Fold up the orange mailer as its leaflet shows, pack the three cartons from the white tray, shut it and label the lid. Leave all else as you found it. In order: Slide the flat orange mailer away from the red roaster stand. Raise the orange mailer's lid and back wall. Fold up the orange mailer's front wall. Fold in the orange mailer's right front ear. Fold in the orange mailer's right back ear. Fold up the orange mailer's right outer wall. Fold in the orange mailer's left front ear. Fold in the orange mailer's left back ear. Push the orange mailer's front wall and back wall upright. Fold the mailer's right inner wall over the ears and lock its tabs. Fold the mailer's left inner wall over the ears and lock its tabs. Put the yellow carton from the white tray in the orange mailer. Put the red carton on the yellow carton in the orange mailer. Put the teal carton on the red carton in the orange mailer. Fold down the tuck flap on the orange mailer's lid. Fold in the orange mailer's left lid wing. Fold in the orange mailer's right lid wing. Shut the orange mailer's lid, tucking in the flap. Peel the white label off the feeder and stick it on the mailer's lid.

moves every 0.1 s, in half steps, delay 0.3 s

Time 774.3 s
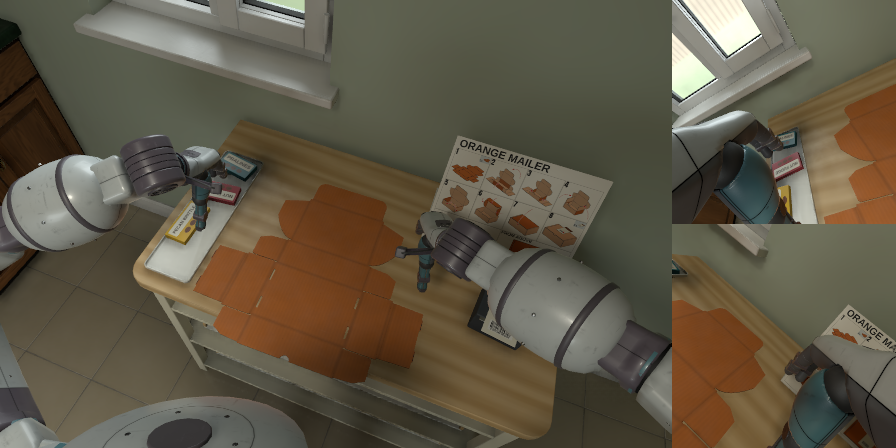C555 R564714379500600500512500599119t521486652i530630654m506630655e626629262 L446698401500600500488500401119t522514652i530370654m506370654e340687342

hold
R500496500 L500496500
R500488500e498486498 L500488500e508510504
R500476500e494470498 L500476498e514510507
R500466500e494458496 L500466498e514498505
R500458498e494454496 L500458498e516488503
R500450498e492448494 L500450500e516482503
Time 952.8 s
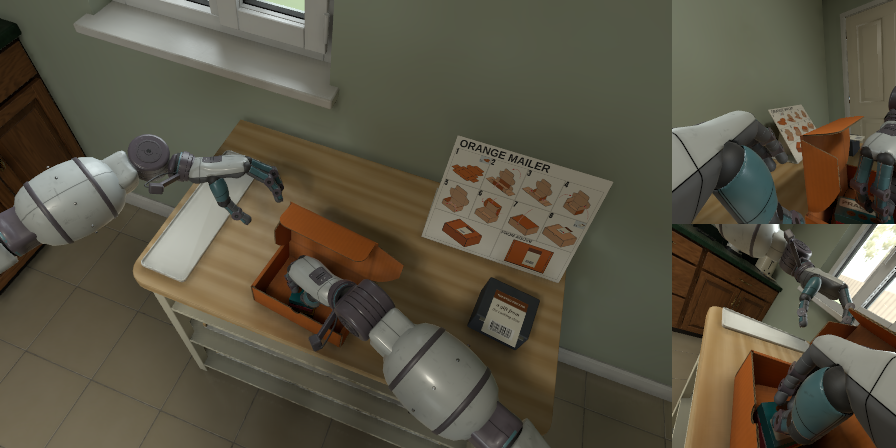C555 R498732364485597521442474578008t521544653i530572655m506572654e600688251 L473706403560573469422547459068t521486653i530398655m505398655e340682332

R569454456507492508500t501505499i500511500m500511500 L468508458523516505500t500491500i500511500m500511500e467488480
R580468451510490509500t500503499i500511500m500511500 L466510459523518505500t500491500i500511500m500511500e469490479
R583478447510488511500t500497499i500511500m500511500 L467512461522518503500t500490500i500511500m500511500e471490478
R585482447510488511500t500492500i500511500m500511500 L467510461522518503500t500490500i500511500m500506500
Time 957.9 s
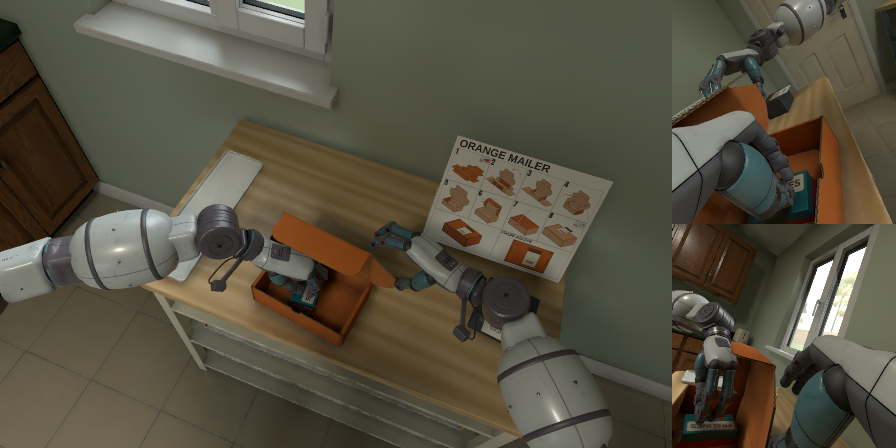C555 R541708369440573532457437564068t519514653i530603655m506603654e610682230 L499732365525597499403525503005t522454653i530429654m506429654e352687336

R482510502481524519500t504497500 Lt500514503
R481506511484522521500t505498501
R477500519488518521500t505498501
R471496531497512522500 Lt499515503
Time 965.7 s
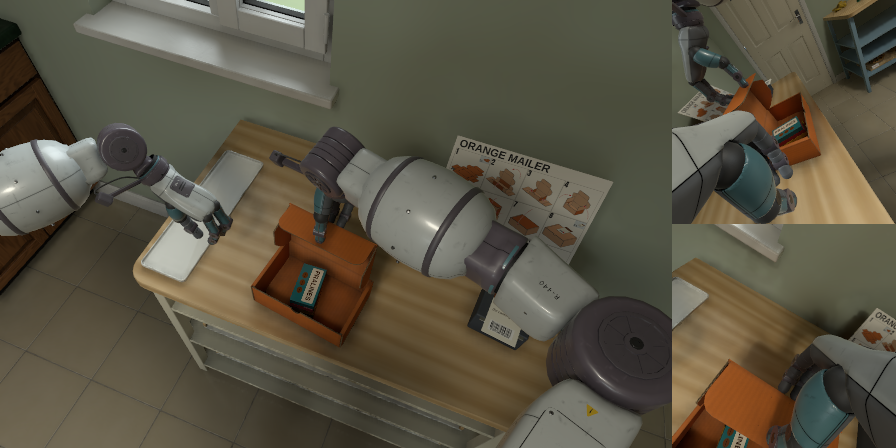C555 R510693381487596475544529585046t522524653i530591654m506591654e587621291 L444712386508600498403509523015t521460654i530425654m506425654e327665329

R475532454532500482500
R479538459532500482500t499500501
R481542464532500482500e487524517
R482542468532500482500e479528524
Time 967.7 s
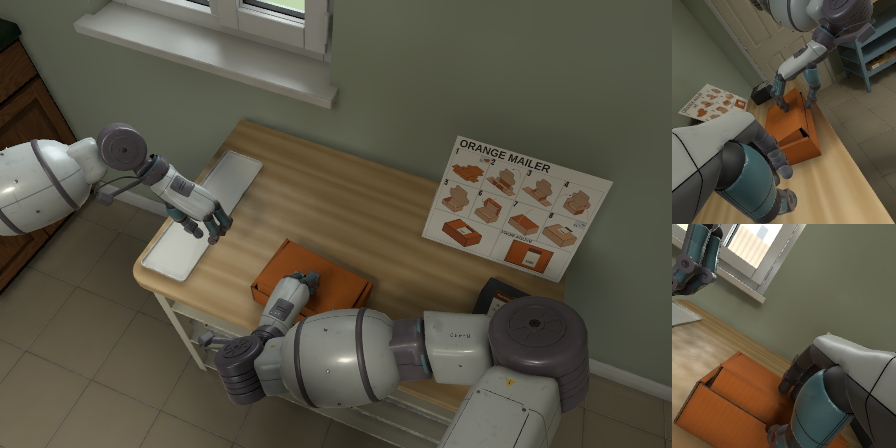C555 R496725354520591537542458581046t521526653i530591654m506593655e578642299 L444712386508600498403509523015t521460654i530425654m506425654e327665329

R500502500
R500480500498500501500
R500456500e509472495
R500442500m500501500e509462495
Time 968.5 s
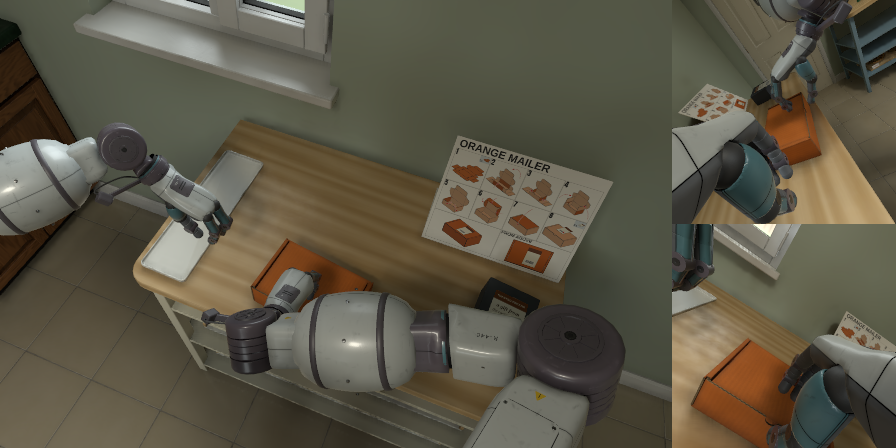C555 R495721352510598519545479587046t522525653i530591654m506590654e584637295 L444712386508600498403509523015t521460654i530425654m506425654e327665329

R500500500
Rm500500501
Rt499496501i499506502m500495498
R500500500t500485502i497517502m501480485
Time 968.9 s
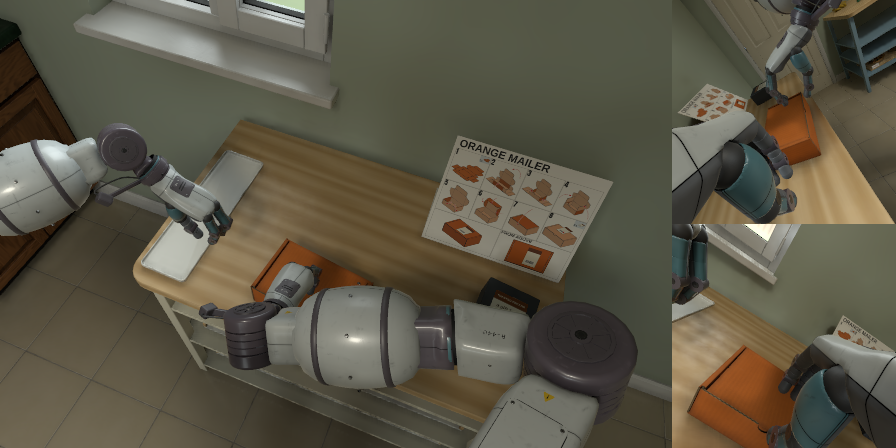C555 R495717352510598518545479587046t522525653i530591654m506591654e584634295 L444712386508600498403509523015t521460654i530425654m506425654e327665329

Rt500471501i494530500m502465460
Rt500468498i493530497m502471450
Rt500476497i495518497m502485457
Ri497509497m501497477
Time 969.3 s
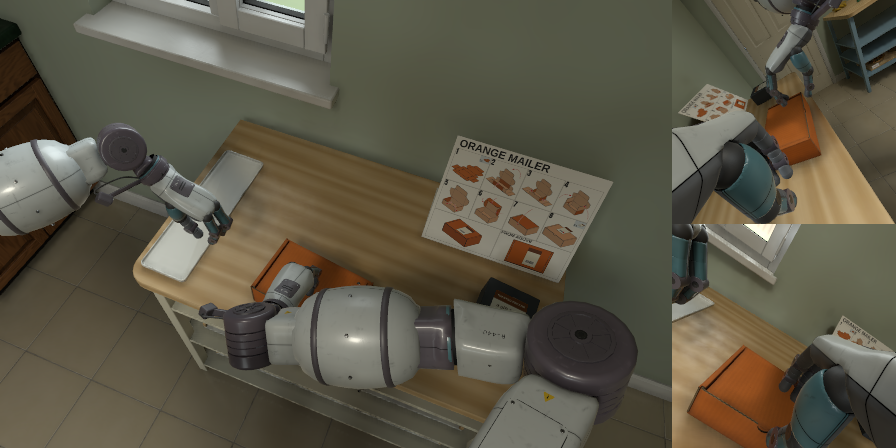C555 R495717352510598518545479587051t521520654i529598656m506584650e584634295 L444712386508600498403509523015t521460654i530425654m506425654e327665329

Ri499504499m500499490
Rm500500497
hold
hold
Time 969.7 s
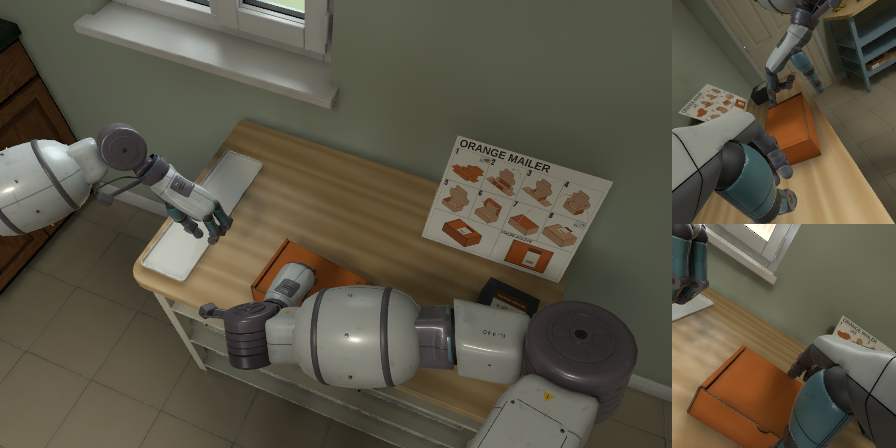C555 R495717352510598518545479587083t521487652i522627653m508555596e584634295 L444712386508600498403509523015t521460654i530425654m506425654e327665329

R530496494504500499500t500501501i500498501
R559492486508500497500t500504501i500495501e545492454
R572490481509500497500t500508501i500492502e553486445
R572490481509500495500t500511501i500491501e550486444
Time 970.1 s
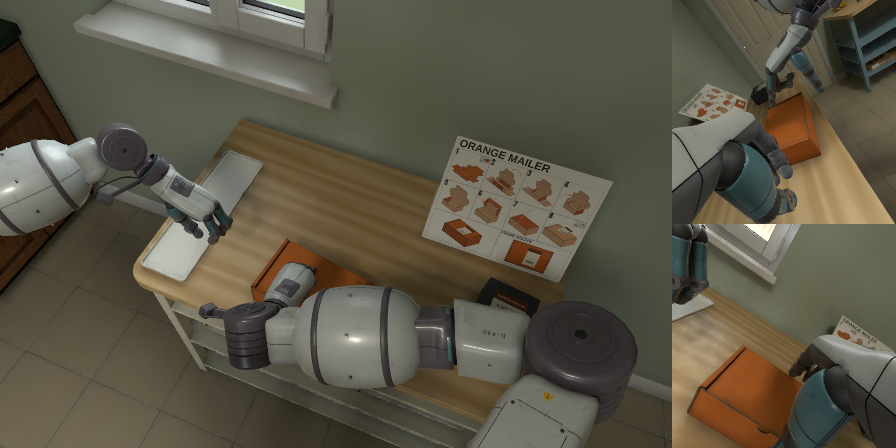C555 R495717352510598519545479587085t521487652i521630653m508555593e584634295 L444712386508600498403509523015t521460654i530425654m506425654e327665329

R570490482509500495500t501512501i500493500e549490440
R569490484509500495500i500495498e546488439
R568492482509500495500e546490437
R568490482509502495500t500501498i500496499e543492436
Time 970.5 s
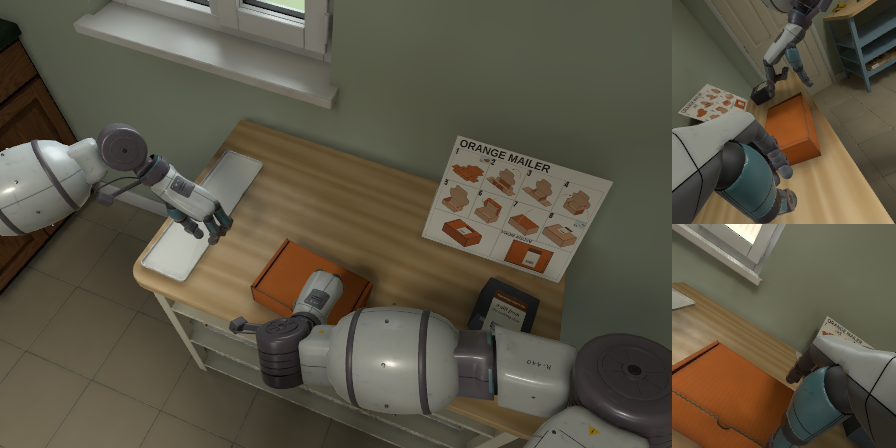C555 R511715348513596525544471585070t521495653i522615657m508555593e595632284 L444712386508600498403509523015t521460654i530425654m506425654e327665329

R568490482509502497500t499504499i499494500e543494430
R570492482509500497500t499508499i499491500e541494424
R570492482509500495500t500510500i500490500e540496422
R569490484509500495500t500511500i500489500e536498422
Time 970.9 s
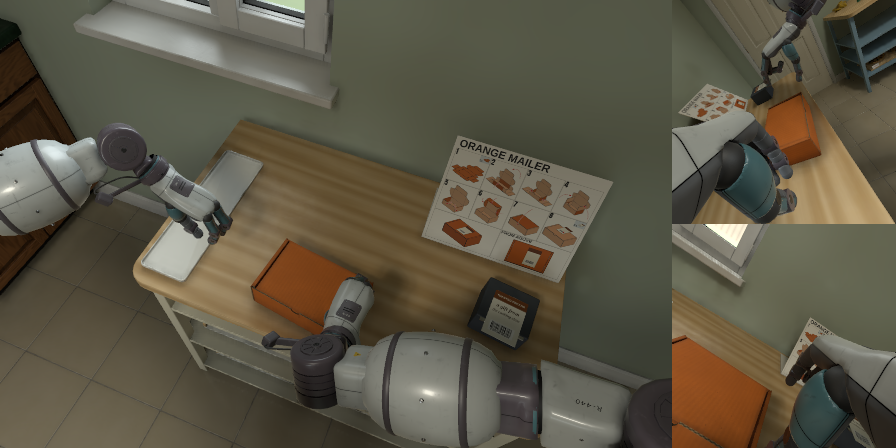C555 R526712345517593531543464583059t522503654i522610655m508555593e605630270 L444712386509600498403509523015t521460654i530425654m506425654e327665329

R569492484509500495500t500511500i501489500e534508416
R568492482509500495500t500510500i501489500e534526405
R568498482509500495500t500510500i501489500
R570502482509500497500t500509500i500495500
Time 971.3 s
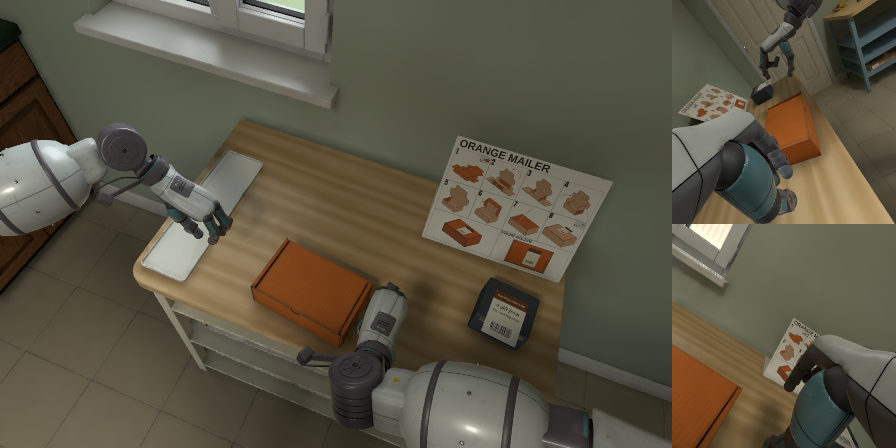C555 R541710342520590538542457580041t522514653i521598655m508555593e613629253 L444712386509600498403509523015t521460654i530425654m506425654e327665329

R569508484511502496500t500509500i500494500e521528408
R566516483511502496500t500501499i500495499e514532414
R568520482509500495500t501509498i502485497m500500497
R569520484509500495500t500501500i500499500m500499500
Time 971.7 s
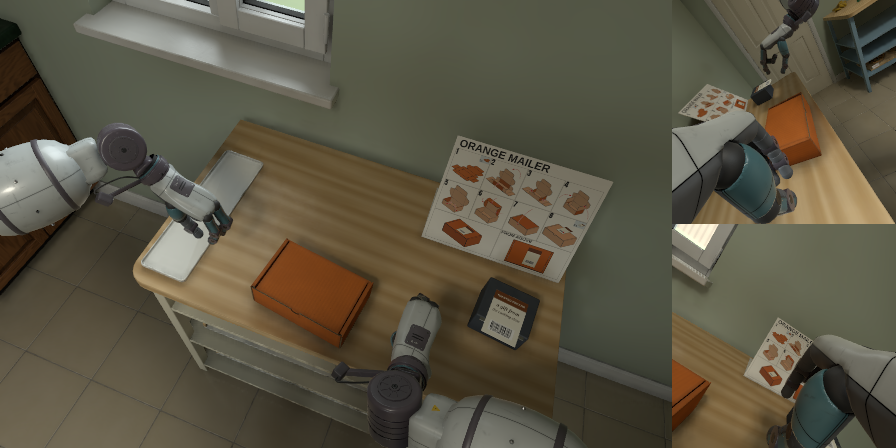C555 R557710338523587543540451577024t521526653i522587655m508555593e620633233 L444712386509600498403509523015t521460654i530425654m506425654e327665329

R569520484509500497500t500502501m500500501
R568520482509500497500t500500501i500503501m500500501
R566520483509500497500t501510498i502490498m500500497
R566520483509500495500t500501500i500502500m500500499
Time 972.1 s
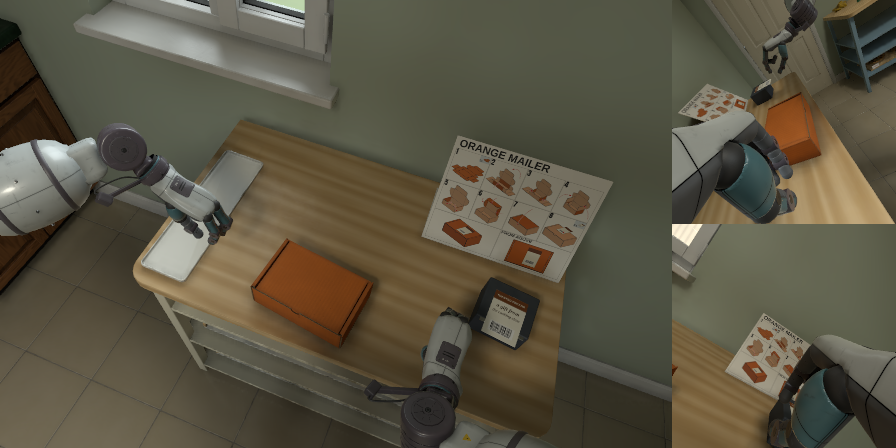C555 R572714335527583549539444573015t522532652i523579654m508554592e622638215 L444712386508600498403509523015t521460654i530425654m506425654e327665329

R568520482509500495500m500500501
R569520484511500496500
R565520486509500497500
R557520488509500495500
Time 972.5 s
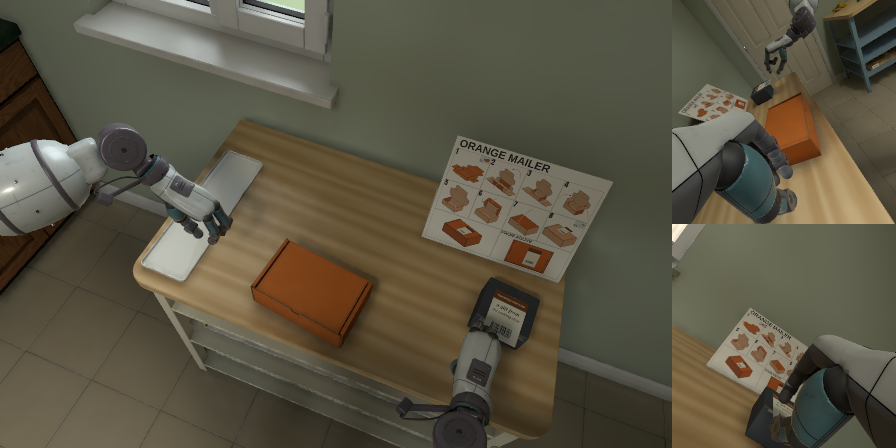C555 R587718331530579554537438570011t522535652i524579654m509554591e623641201 L444712386508600498403509523015t521460654i530425654m506425654e327665329

R538524499511500494500
R519530512513500493500
R509532520513500493500
R508530516511500494500
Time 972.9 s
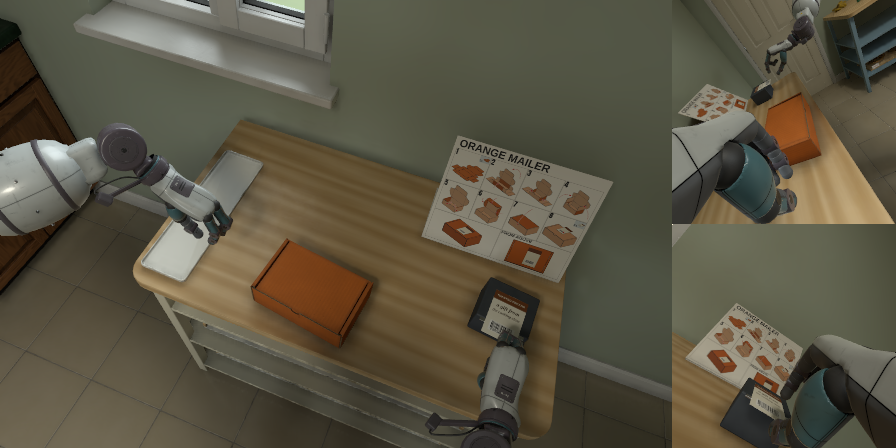C555 R599721328532574559535433566016t522532653i523584655m509554593e622642192 L444712386508600498403509523015t521460654i530425654m506425654e327665329

R503518509
hold
hold
hold
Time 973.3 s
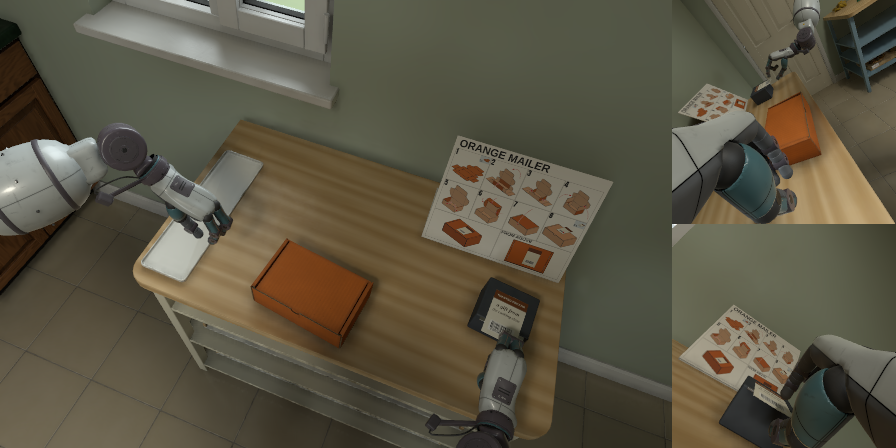C555 R602728332535567565531426559017t522532653i523584655m509554593e622645198 L444712387508600498403509523015t521460654i530425654m506425654e327665329

hold
hold
R504500499
R506498498
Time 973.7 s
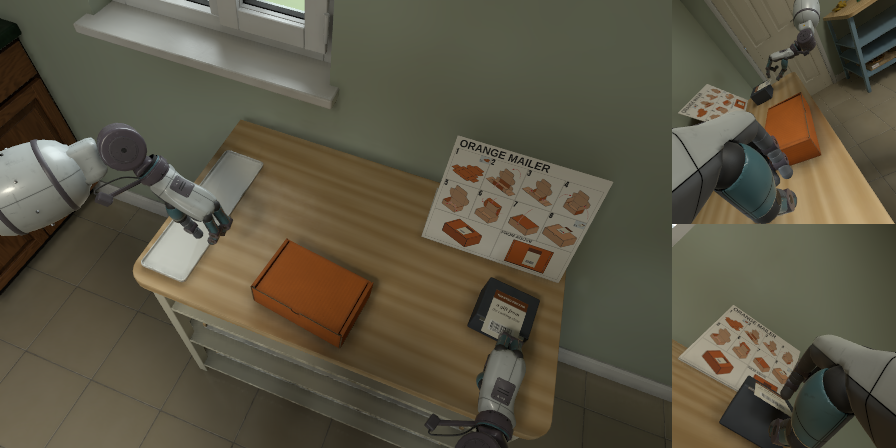C555 R602728332535567566531426559017t522532653i523584655m509554593e622646199 L444712386508600498403509523015t521460654i530425654m506425654e327665329

hold
hold
hold
R503508509500502500500
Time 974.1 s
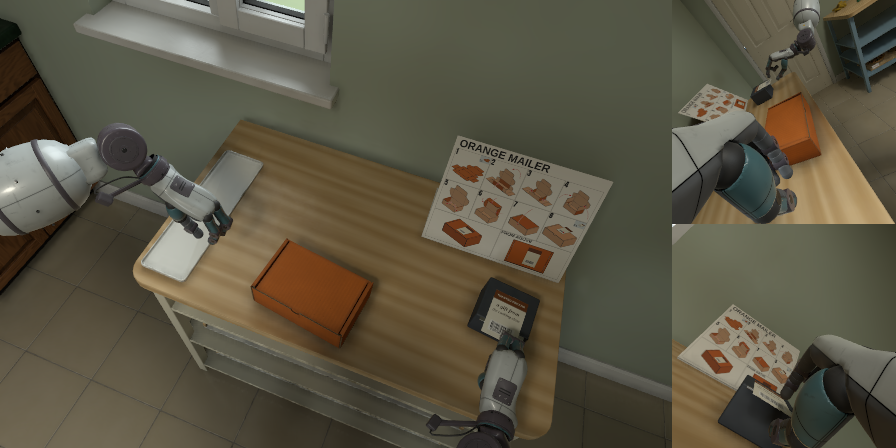C555 R603728332535567566531426559017t522532653i523584655m509554593e622646199 L444712386508600498403509523015t521460654i530425654m506425654e327665329

R504514518
R505514521
R507508521501500502500
R509504520e501496521
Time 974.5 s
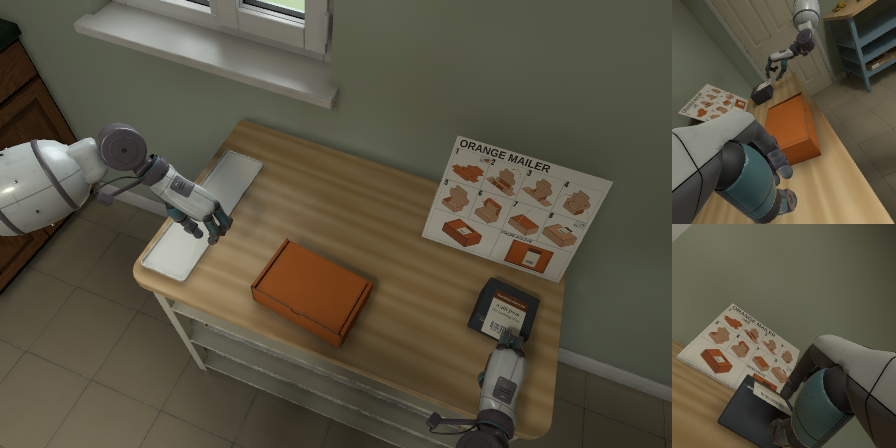C555 R603729333535567565532426559017t522532653i523584655m509554593e622646200 L444712386508600498403509523015t521460654i530425654m506425654e327665329

R511502519
R512500521
R509500520
R507500513
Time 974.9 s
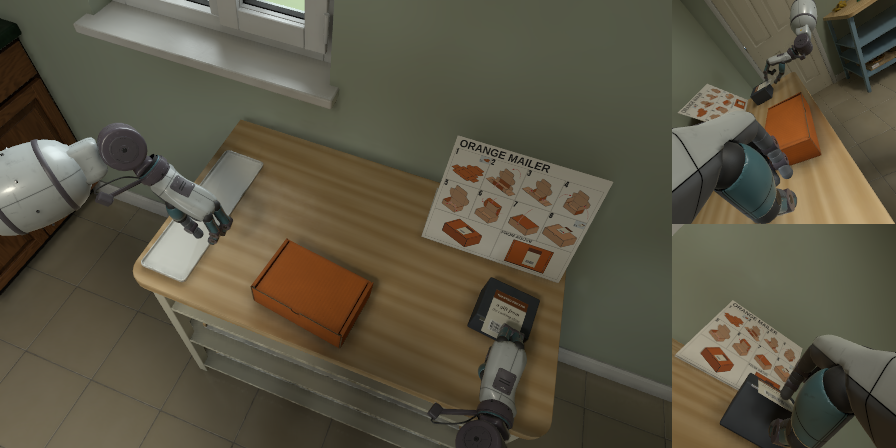C555 R605731338535567566532426559017t522532653i523584655m509554593e622647205 L444712386508600498403509523015t521460654i530425654m506425654e327665329

hold
hold
hold
hold
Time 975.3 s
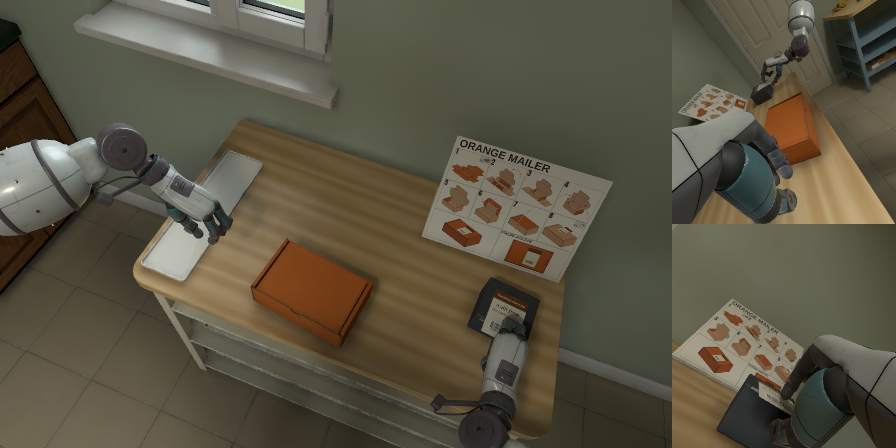C555 R607731341535567565532426559017t522532653i523584655m509554593e622647208 L444712386508600498403509523015t521460654i530425654m506425654e327665329

Rt500502500i500499500
Rt500505500i500496500
hold
Rt500505500i500496500
Rt499504500i500496500
Rt499504500i500496500
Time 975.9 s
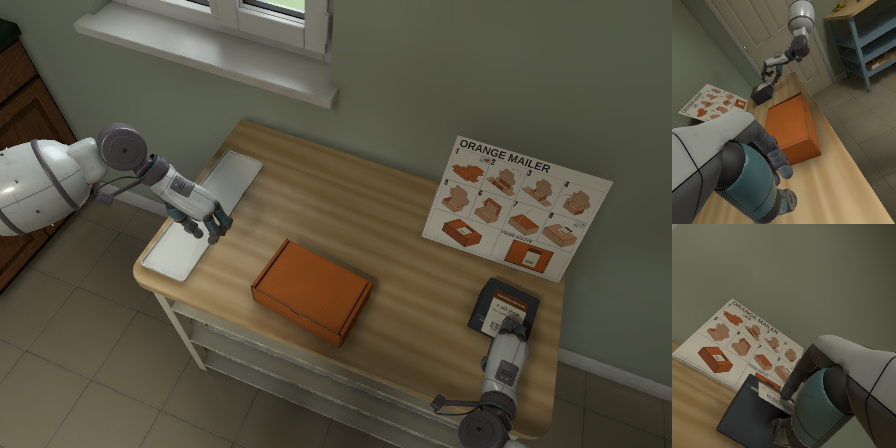C555 R607731341535567565532426559014t522534653i523583655m509554593e622647208 L444712386508600498403509523015t521460654i530425654m506425654e327665329

Rt500504500i501496500
Rt500504500i500496500
Rt500504500i500496500
Rt500504500i500501500
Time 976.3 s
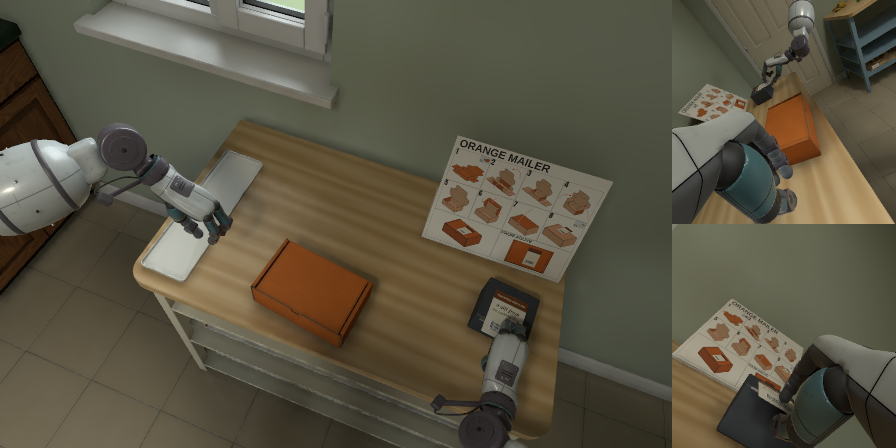C555 R607731341535567566532426559006t521540653i523578655m509554593e622647208 L444712386508600498403509523015t521460654i530425654m506425654e327665329

Rt500504500
Rt500505500
Rt500505500
Rt501505498i501495498
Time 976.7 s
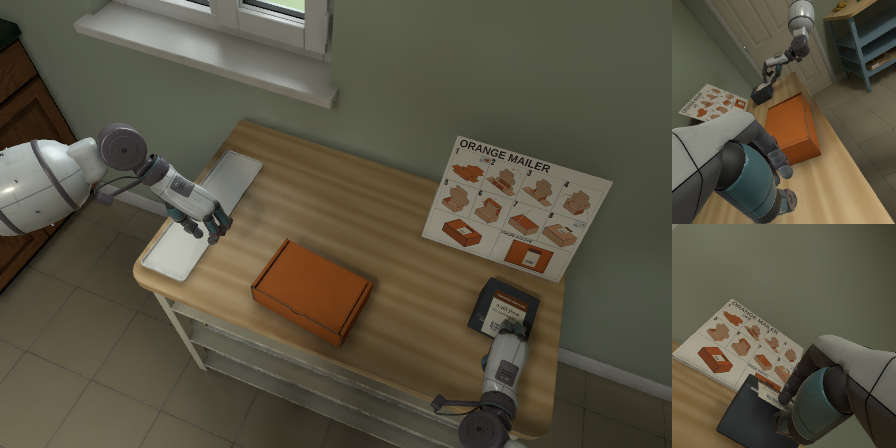C555 R607731341535567566532426559001t521544653i524576655m509554593e622647208 L444712386508600498403509523015t521460654i530425654m506425654e327665329

Rt502516494i503483495m500500497
Rt503525489i504473490m500499496
Rt503525489i505472489
Rt503520491m500500496
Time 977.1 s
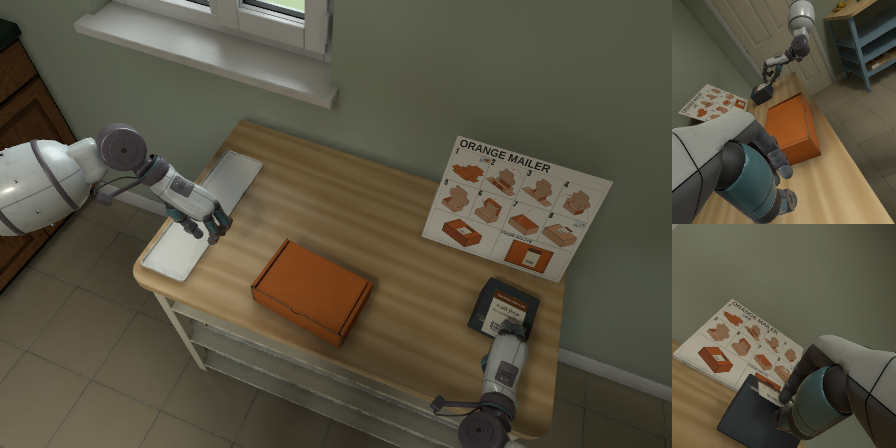C555 R607731340535567566532426559000t521547654i524577655m509554593e622647207 L444712386508600498403509523015t521460654i530425654m506425654e327665329

Ri505472488m500500496
Rm500500496
R500508500498500501500m500500496
R498506501m500500496
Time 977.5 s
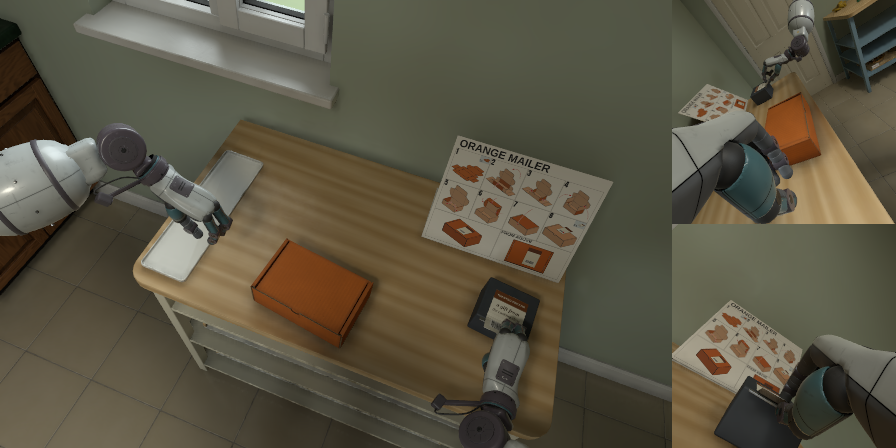C555 R607730341535566566532425558000t522556650i524573654m509554589e622647207 L443712386508600498403509523015t521460654i530425654m506425654e327665329

R496496501501500497500m500500496
R498484505507500495500m500500496
R501472508511498494500
R504464511511498494500t501519492m500501498
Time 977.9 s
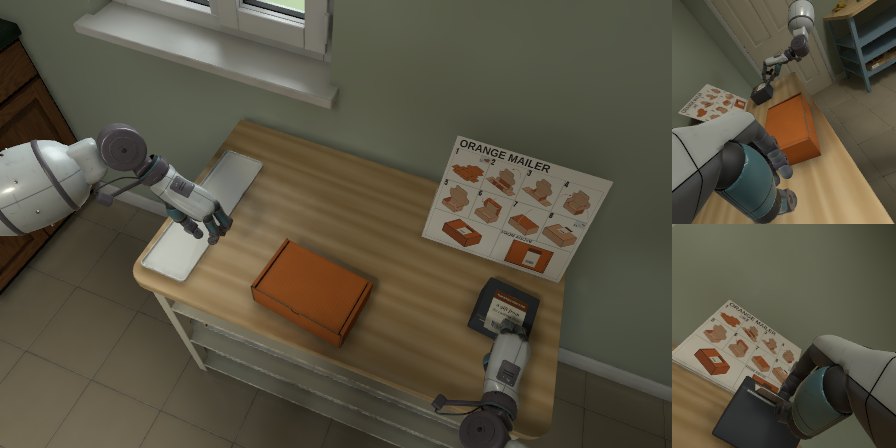C555 R607730341536566566532425558000t524556650i527572654m509554583e622647207 L444712386508600498403509523015t521460654i530425654m506425654e327665329

R509464518511500494500
R509466520511500494500
R512464521511500494500e501492508
R511462519509500495500e501490508
